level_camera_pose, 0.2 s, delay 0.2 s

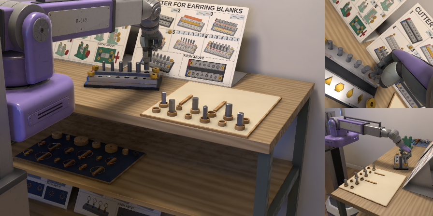R -50 538 1846, -2 100 -4, 9 5 99, 13, tips 15 34 122, 24 61 123, 6 63 123, -8 29 66, -17 31 59. Base. Camera 626, 0 37 93, 100 -1 0
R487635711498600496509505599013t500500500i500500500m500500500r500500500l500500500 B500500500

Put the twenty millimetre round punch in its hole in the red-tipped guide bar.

R487635711498600496501504600000t500508498i499497499m500495498r499500498l501500502
